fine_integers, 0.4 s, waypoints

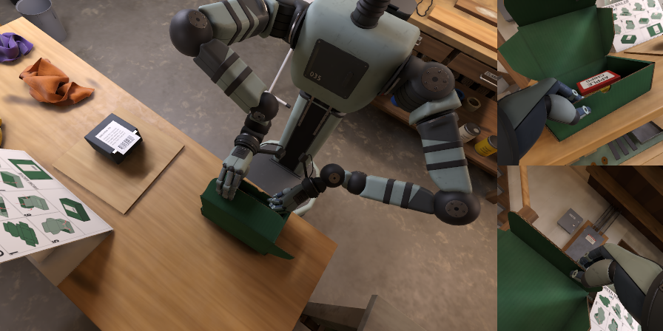R 537 -35 235, 76 21 -61, 62 2 78, 0, tips 13 36 103, 18 46 104, 5 47 105, -11 47 102. L 418 49 51, 18 -57 -80, -98 -1 -21, 0, tips 13 -33 103, 18 -42 105, 3 -41 104, -12 -39 102. Base. Camera 718 62 805, -42 -17 -89, -55 83 11
53712,-3479,23523,16298,18378,10178,0,1348,3641,10331,1751,4608,10404,531,4674,10499,-1089,4692,10224,41761,4922,5063,18886,-19993,8164,0,1263,-3273,10301,1759,-4199,10545,312,-4096,10442,-1196,-3919,10158,0,0,0

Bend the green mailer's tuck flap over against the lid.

53934,-3630,22755,16490,18446,10034,0,1532,5882,9154,1651,3508,9904,433,3464,9862,-989,3992,9924,41637,4977,4230,18948,-20039,7930,0,1296,-6575,8215,1466,-1493,8840,429,-3190,9939,-809,-2907,9655,1,2,3
